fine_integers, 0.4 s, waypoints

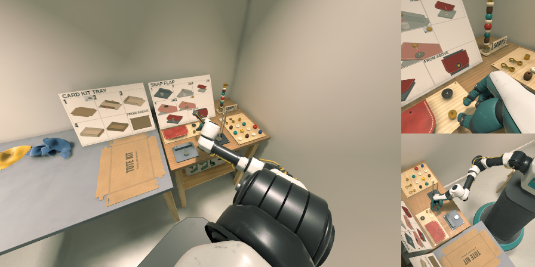R 476 -514 876, 62 8 -78, 16 -99 3, 5, tips 15 32 125, 16 61 125, 6 44 75, -10 40 66, -21 39 59. Base. Head -47 43. Camera 70 -66 1434, 46 -53 -71, -73 -68 3
47562,-51431,87582,-29296,-2496,-10274,545,1525,3205,12465,1563,6119,12547,624,4383,7457,-1031,4019,6626,-2111,3886,5940,0,0,0,-8220,7516

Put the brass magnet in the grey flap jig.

51079,-51522,83238,-29261,-2603,-10340,472,1543,3193,12464,1509,6085,12567,618,4374,7473,-1038,4025,6648,-2072,3887,5934,-2,0,4,-8219,7516
